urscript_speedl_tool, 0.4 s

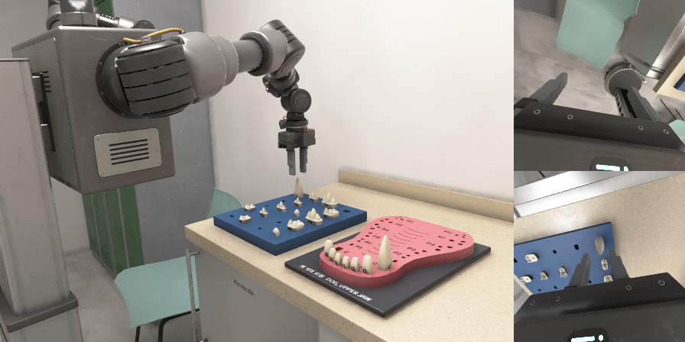R 110 286 1201, 0 100 0, 80 0 60, 34. L -360 132 1416, 0 100 0, 65 0 -76, 110. Base. Camera 400, -1 23 97, 100 5 0

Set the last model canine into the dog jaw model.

speedl(in_tool([-0.006, 0.001, 0.091, 0.00, 0.00, 0.00]), a=5) # right
rq_move(177) # right
speedl(in_tool([0.000, 0.000, 0.000, 0.00, 0.00, 0.00]), a=5) # left
rq_move(0) # left
set_base([0.000, 0.000, 0.000])
